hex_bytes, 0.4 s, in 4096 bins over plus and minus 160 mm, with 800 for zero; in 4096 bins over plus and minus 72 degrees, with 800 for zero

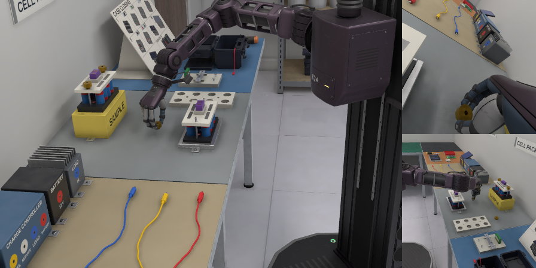R -178 746 1513, 0 100 0, -62 0 -79, 20, tips 13 19 104, 20 52 105, 5 52 105, -8 34 52, -17 33 47. Base. Camera 1562, -3 46 89, 100 5 0

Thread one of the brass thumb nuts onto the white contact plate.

8FF7F960F7FA7FF643F0781284E7E97F27DC7F48027E87F38027FD7DF7F78017DF800800800
